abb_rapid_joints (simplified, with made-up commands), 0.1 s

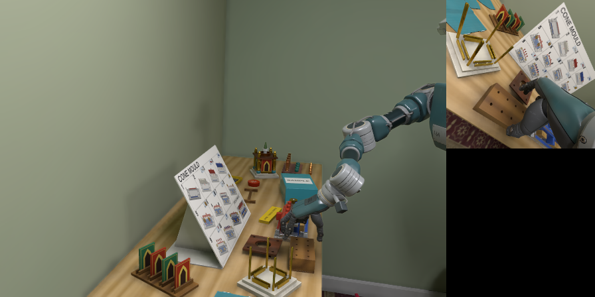R joints 68 -16 -92 51 -148 86 -98, 588 185 82, -4 -21 -98, 98 -21 0, 85, tips 15 -2 124, 24 99 127, 6 96 125, -10 40 66, -21 39 60. Torso joints 761. Base. Camera 877 1297 617, -4 -97 -24, -100 3 3
MoveAbsJ [67.9,-15.8,-92.2,51.1,-148.0,86.4,-97.8], v10, fine, tool0;
g_MoveTo 84.6;
Set_thumb [14.8,-2.0,124.5];
Set_index [23.5,98.8,126.5];
Set_middle [6.5,96.3,125.2];
Set_ring [-9.6,40.2,66.0];
Set_little [-21.2,39.0,59.6];
Set_torso [760.9];
Set_base [0.0,0.0,0.0];

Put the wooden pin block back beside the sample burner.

MoveAbsJ [67.9,-15.7,-92.2,51.2,-148.0,86.4,-97.8], v10, fine, tool0;
g_MoveTo 77.0;
Set_thumb [14.7,3.9,125.4];
Set_index [23.6,99.6,126.0];
Set_middle [6.5,93.4,125.2];
Set_ring [-9.6,40.2,63.0];
Set_little [-20.7,39.0,56.5];
